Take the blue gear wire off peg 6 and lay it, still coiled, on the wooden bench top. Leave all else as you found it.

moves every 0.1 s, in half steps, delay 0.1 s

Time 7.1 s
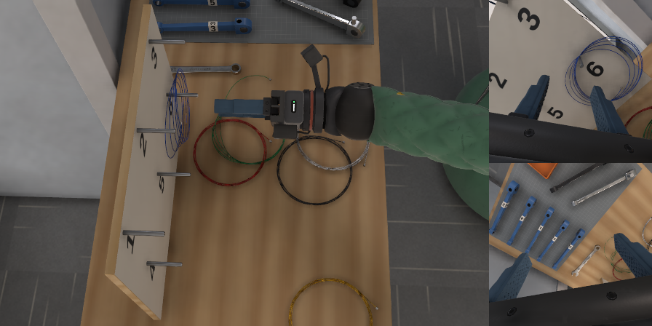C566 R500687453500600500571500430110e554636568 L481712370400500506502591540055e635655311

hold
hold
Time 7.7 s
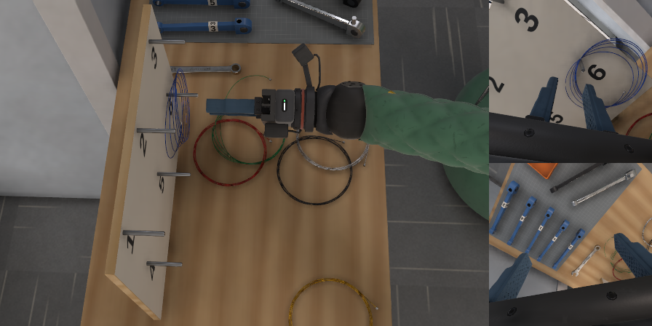C566 R500687453500600500571500430110e554636568 L476711370400500506502591540034e633656313

L438500507
L451496503
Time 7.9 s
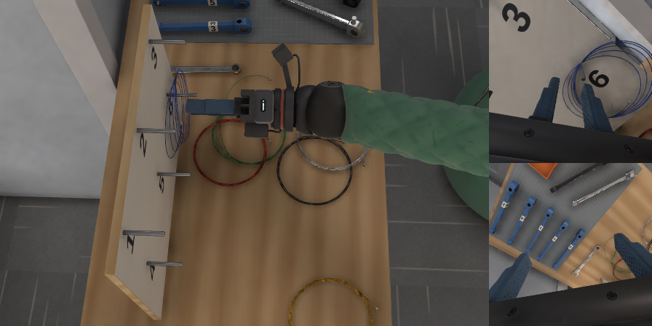C566 R500688453500600500571500430110e554636568 L468712371400501506503591541030e629659317

L467496502
L482494501
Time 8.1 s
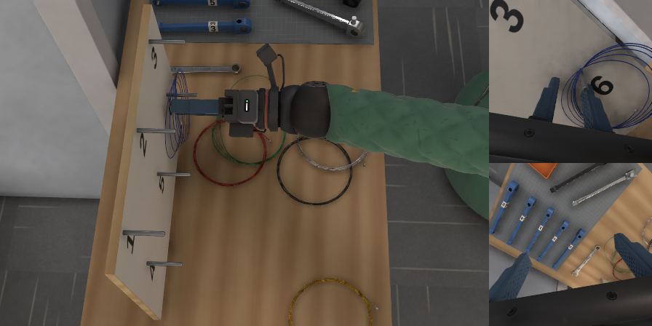C566 R500688453500600500571500430110e554636568 L463712371400501506503591541030e626661320

L494494501
hold
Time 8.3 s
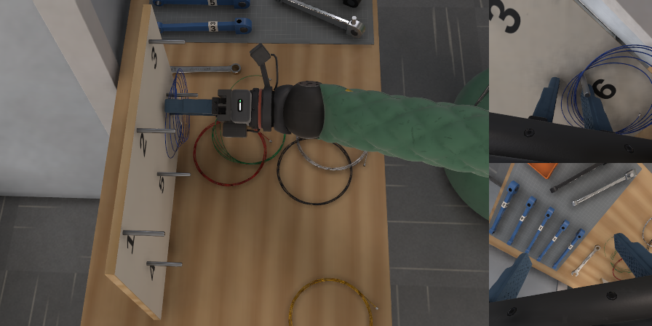C566 R500687453500600500571500430110e554636568 L461712371400501506503591541030e624662321

hold
L504496499500500502470
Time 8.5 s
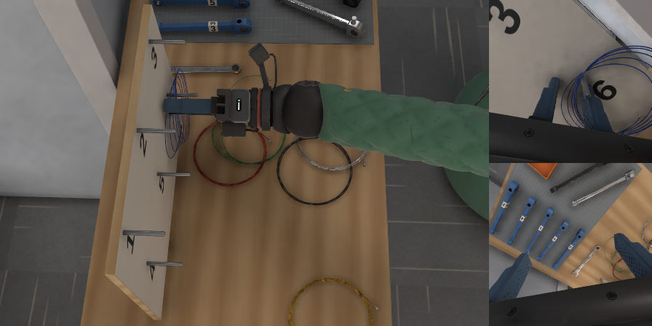C566 R500687453500600500571500430110e554636568 L461712372400501506503591541030e624662322

hold
L502496500500500500500
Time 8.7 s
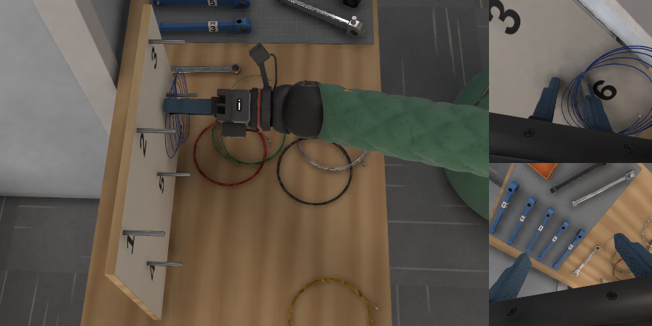C566 R500687453500600500571500430110e554636568 L461712372400500506502591541030e624662322

hold
hold
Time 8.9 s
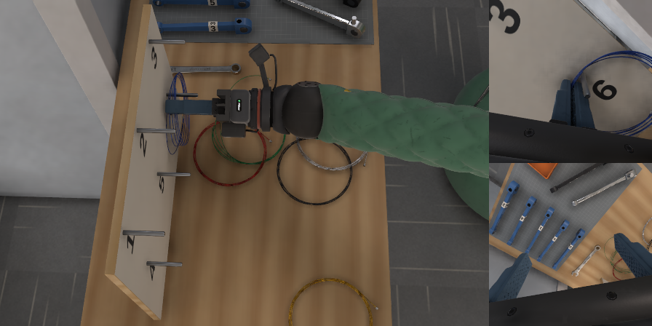C566 R500687453500600500571500430110e554636568 L461712372400500506503591541001e624663322

hold
hold
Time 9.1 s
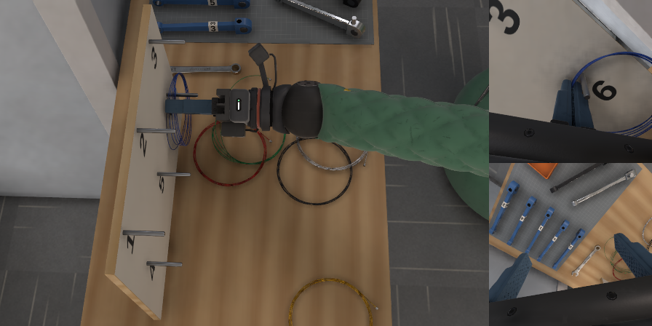C566 R500687453500600500571500430110e554636568 L461712372400500506503591541001e624662322

hold
L514490499
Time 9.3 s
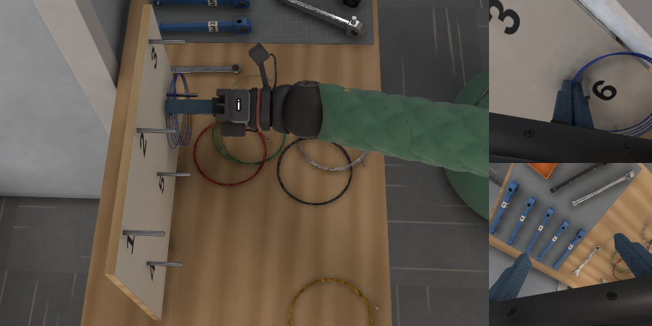C566 R500687453500600500571500430110e554636568 L461712372400500506503591541001e624662322

L527486497498500502500
L543482496
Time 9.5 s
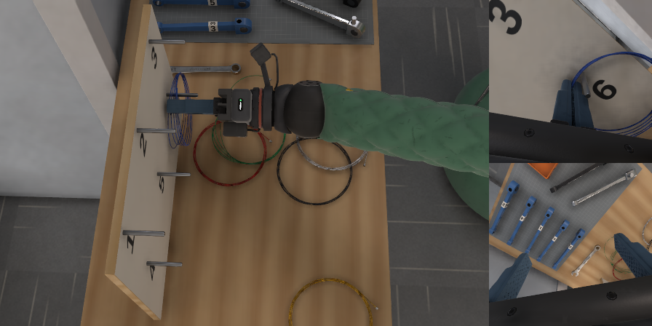C566 R500688453500600500571500430110e554636568 L462711371400500506503591541001e624662321

L553484498
L560486497
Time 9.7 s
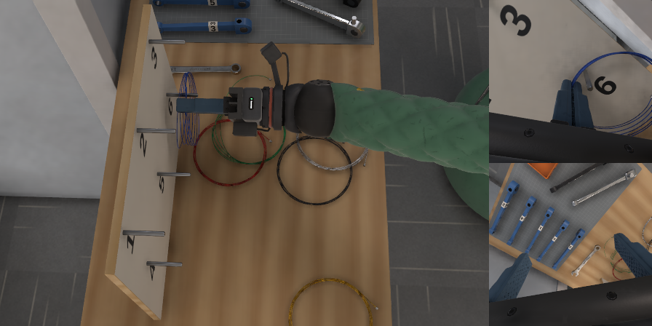C566 R500687453500600500571500430110e554636568 L467710371400500506502592540001e627659319

L556492496
L547496496e515490486
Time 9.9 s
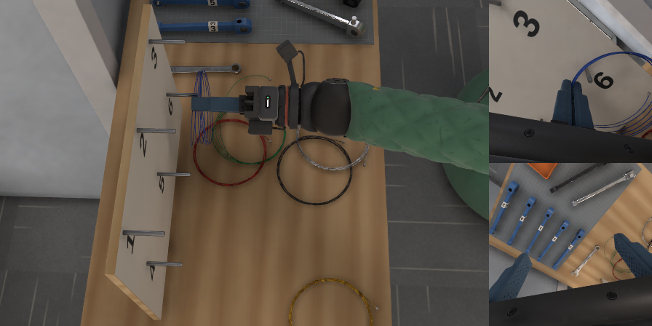C566 R500687453500600500571500430110e554636568 L473709371400500506502592540001e630656316

L535496500e507496493
L520494502
